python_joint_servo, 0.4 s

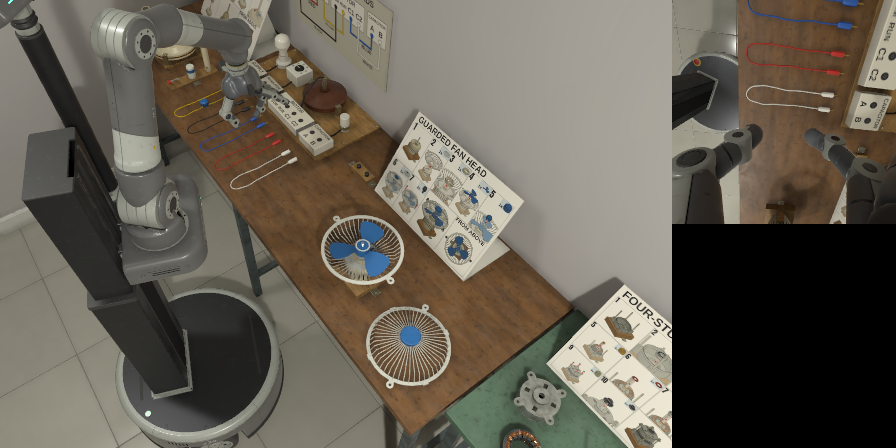R joints -65 12 -14 115 -14 62 9, 339 359 241, 1 -1 -100, 91 42 0, 48, tips 0 -37 176, 30 124 157, 0 35 178, -30 124 157. Torso joints 768. Base. Camera 291 -921 1388, 15 58 -80, 97 -25 0
arm.servo_j([-1.139, 0.213, -0.245, 2.013, -0.246, 1.083, 0.149])
arm.gripper.move(0.048)
arm.move_thumb(0.000, -0.037, 0.176)
arm.move_index(0.030, 0.124, 0.157)
arm.move_middle(0.000, 0.035, 0.178)
arm.move_ring(-0.030, 0.124, 0.157)
torso.move(0.768)
base.move(0.000, 0.000, 0.000)

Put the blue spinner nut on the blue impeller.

arm.servo_j([-1.238, 0.361, -0.196, 1.836, -0.224, 1.113, 0.088])
arm.move_index(0.030, 0.124, 0.158)
arm.move_middle(0.000, 0.034, 0.178)
arm.move_ring(-0.030, 0.124, 0.158)
